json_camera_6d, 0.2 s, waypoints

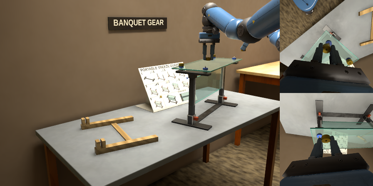R 649 -283 1581, -40 82 40, -38 25 -89, 26. L 341 -178 1259, 2 97 25, -99 -1 12, 25. Base. Camera 532, -2 -97 -25
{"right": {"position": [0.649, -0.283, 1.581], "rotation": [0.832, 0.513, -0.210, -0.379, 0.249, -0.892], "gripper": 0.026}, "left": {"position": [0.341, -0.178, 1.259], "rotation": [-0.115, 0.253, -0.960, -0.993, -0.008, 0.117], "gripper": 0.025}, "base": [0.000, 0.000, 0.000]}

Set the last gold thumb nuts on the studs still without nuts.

{"right": {"position": [0.640, -0.279, 1.603], "rotation": [0.856, 0.501, -0.129, -0.284, 0.245, -0.927], "gripper": 0.000}, "left": {"position": [0.337, -0.178, 1.261], "rotation": [-0.123, 0.254, -0.959, -0.992, -0.007, 0.125], "gripper": 0.000}, "base": [0.000, 0.000, 0.000]}
